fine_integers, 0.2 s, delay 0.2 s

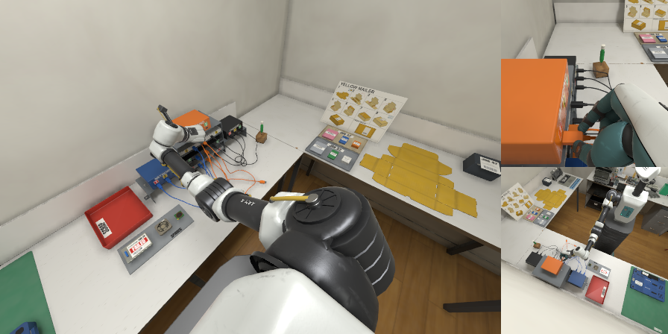R 657 -381 248, 56 -19 -81, -30 -95 1, 3, tips 13 35 123, 16 60 126, 7 45 63, -11 43 56, -22 42 51. Base. Head -50 48. Camera 41 -64 748, 43 -51 -75, -77 -64 0
65688,-38138,24763,28595,-4324,9227,293,1322,3484,12311,1563,6032,12551,689,4523,6279,-1059,4303,5599,-2226,4157,5080,0,0,0,-8711,8385

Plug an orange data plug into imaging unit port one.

65353,-38087,24646,28689,-4003,9226,0,2250,6055,11225,2063,3254,11294,683,4479,6335,-1032,4283,5625,-2159,4157,5158,29,-2,8,-8682,8387
